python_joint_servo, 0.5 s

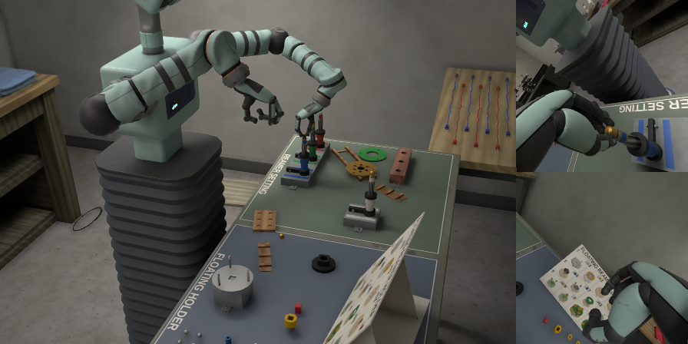R joints 82 90 -49 106 119 -100 70, 458 -334 1391, 0 0 -100, 100 0 0, 14, tips 14 21 91, 14 58 92, 5 36 62. L joints 61 68 -72 92 154 -101 -76, 382 273 1082, 0 -1 -100, 72 70 -1, 6, tips 12 -30 104, 21 -49 106, 5 -47 105. Torso joints 428. Base. Camera 887 -1475 1952, -32 81 -49, 94 35 -3
right.servo_j([1.439, 1.563, -0.859, 1.854, 2.084, -1.745, 1.220])
right.gripper.move(0.014)
right.move_thumb(0.014, 0.021, 0.091)
right.move_index(0.014, 0.058, 0.092)
right.move_middle(0.005, 0.036, 0.062)
left.servo_j([1.068, 1.192, -1.254, 1.599, 2.694, -1.762, -1.324])
left.gripper.move(0.006)
left.move_thumb(0.012, -0.030, 0.104)
left.move_index(0.021, -0.049, 0.106)
left.move_middle(0.005, -0.047, 0.105)
torso.move(0.428)
base.move(0.000, 0.000, 0.000)

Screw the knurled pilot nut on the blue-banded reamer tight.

right.servo_j([1.442, 1.562, -0.859, 1.850, 2.088, -1.749, 1.219])
right.move_thumb(0.014, 0.020, 0.091)
left.servo_j([1.110, 1.191, -1.304, 1.596, 2.705, -1.757, -1.341])
left.gripper.move(0.000)
left.move_thumb(0.014, -0.039, 0.101)
left.move_index(0.019, -0.042, 0.104)
left.move_middle(0.005, -0.044, 0.103)
torso.move(0.427)
